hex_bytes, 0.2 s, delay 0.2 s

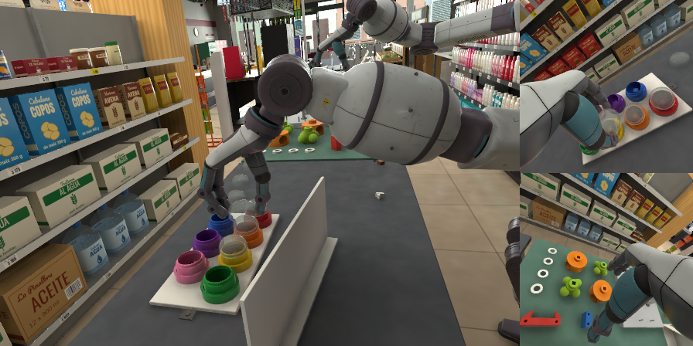R 266 130 1364, 0 100 0, -81 0 59, 119, tips 21 -14 152, 30 130 154, 6 130 155. L -70 281 580, 1 100 0, 96 -1 -28, 50, tips 22 -21 154, 30 -92 155, 6 -92 155. Base. Camera 402, -4 35 94, 99 12 0

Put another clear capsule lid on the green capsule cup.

80080080080080080000080080080080080080080080080063E7C38A0800800800982800800800800800800800800800800800800
